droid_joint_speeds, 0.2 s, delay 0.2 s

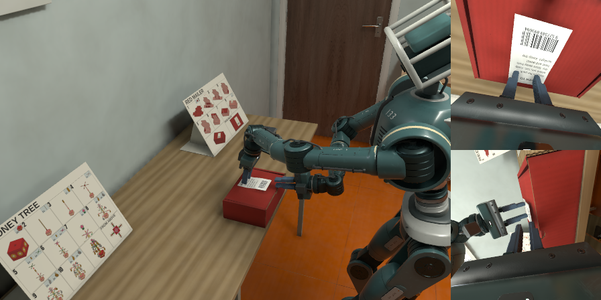R joints 50 18 -104 103 -34 -93 14, 466 -16 888, 98 0 -17, -17 -1 -98, 14. L joints 78 -3 -94 45 75 -72 51, 596 -18 877, 19 0 -98, 1 100 0, 30. Torso joints 431. Base. Camera 137 1234 1763, 35 -80 -49, -92 -38 -3

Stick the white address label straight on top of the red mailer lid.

[-0.02, 0.01, -0.01, 0.04, -0.02, -0.03, -0.01, 0.87, 0.00, 0.00, 0.00, 0.00, 0.00, 0.00, 0.00, 0.73, 0.000, 0.000, 0.000, 0.00]
